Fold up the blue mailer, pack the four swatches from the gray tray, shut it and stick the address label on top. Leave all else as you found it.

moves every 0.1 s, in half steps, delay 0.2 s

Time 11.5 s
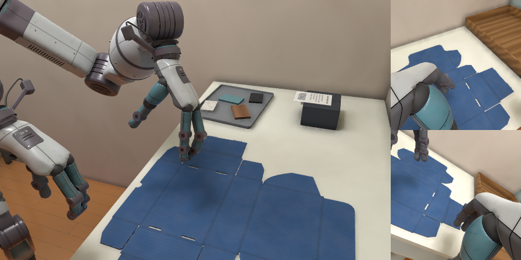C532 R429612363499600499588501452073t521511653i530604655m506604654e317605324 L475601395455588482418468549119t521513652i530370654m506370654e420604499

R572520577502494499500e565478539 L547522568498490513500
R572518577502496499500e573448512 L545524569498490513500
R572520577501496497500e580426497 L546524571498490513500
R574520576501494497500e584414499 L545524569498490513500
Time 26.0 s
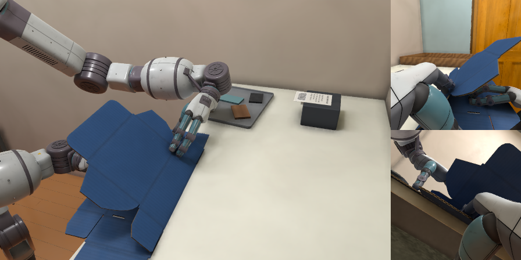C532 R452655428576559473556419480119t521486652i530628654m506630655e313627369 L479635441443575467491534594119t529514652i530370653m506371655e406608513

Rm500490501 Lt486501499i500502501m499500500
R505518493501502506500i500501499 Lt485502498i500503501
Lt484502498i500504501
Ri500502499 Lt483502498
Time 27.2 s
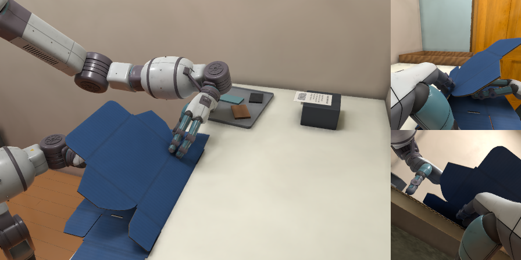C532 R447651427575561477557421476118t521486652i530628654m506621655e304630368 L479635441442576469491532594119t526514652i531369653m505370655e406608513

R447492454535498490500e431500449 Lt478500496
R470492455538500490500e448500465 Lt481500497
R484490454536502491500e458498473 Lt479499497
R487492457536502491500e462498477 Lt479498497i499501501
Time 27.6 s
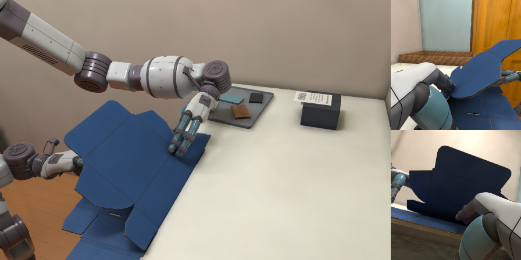C532 R431648418580560496553426458119t521486652i530625655m506629655e286632355 L478635441443576469491532594119t522516651i530373654m506370655e406607513

R487490457536502491500e463498479
R487492457536502491500e463496479 Li498501500
R489490456535504490500e464496481 Lt479498497
R489492456535502490500
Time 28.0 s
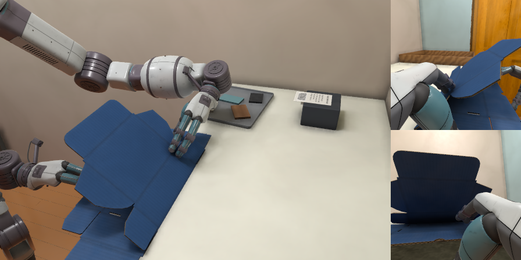C532 R428645410583555509548436440119t521486652i530624655m506630655e277632350 L479635441443576470491531595119t522515651i530371654m506370655e406607514

R487492457536502491500 Li499502501
R490492457535502492500 Lt480498497
R490492457535502492500e470494487 Lt480497497
R497490458535502490500e476494486
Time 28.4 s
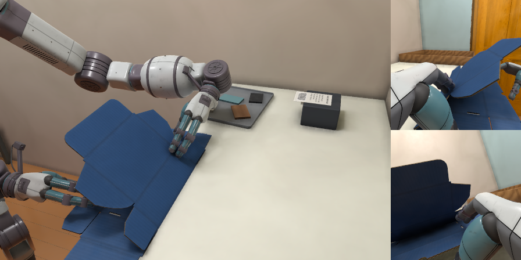C532 R424642401587544522543452424119t521486652i530624655m506630655e269631346 L479635441443576470491531595119t521515651i529370653m506370655e406607514

R516492455536504491500e492496493 Li500503501
R538494454535504492500e512500500 Lt479497497
R568494453532502492500e535504513 Lt480497498
R591498454528502493500e544518547
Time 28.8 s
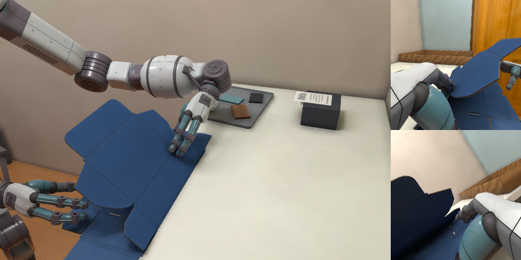C532 R422639392590531531540471413119t521486652i530624655m506630655e264629343 L479635441443576470491531595119t521515651i529370653m506370655e406607514

R602500457519502497500e555524570 Lt482497498
R600504465
R593502474502502499500
R582500482499502498500e571494513 Lt482497498
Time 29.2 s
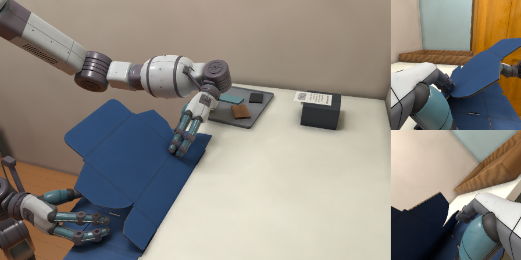C532 R440637381592517536538491408119t521486652i530624655m506630655e273632351 L479635441443576470491530595119t521514652i530370654m506370655e406607514

R570496498498502496500i501506498e564494517 Lt483497498
R561492512497502495500i501507498e556496524
R553492526497500495500i501508497e549498530
R544496530497500495500i501507497e542498530
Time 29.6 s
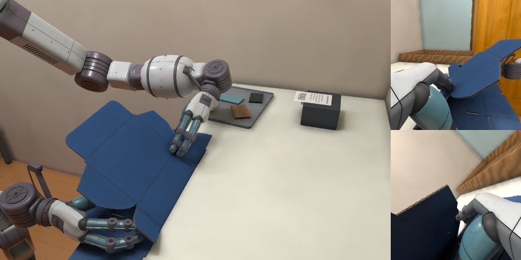C532 R457636377592515535537491407119t521486652i529625655m506630655e288632355 L479635441443577470491530595119t521514652i529370653m506370655e406607514

R533498527 Lt482498498i502503501
R524500523i500505498
R514502517
R506502511 Li503501500m500499500
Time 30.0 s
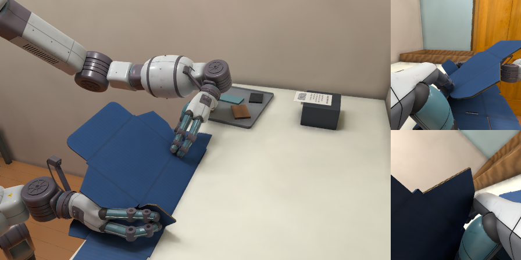C532 R466634382593512535536488408119t521486652i530629654m506630655e297631361 L479635442443576470491530595119t521515652i528371654m506370655e406607514

R494506494 Lt483494499
R478508480498500501500i501503499
R452510472500502504500e450506468 Lt483493500i502504502
R429512471501500506500i501502499e429506459 Li501507502
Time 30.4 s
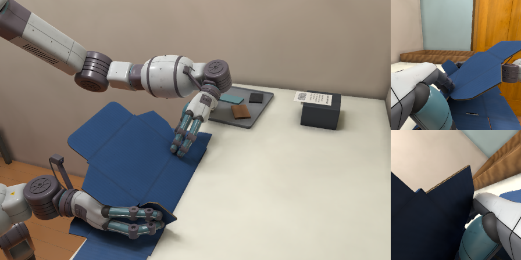C532 R466634383593512535536488408119t521486652i530631653m506630655e297631361 L479635442443576470491531595119t521516651i529372653m506369655e406607514

R412510489501500506500i500499500e414506468 Lt482494499i501507502
R403508515501500506500i500497501e407508485 Li500506501
R402506538498498505500e402516525 Li500507502
R406504550495498503500e402520550 Lt483492500i499506502
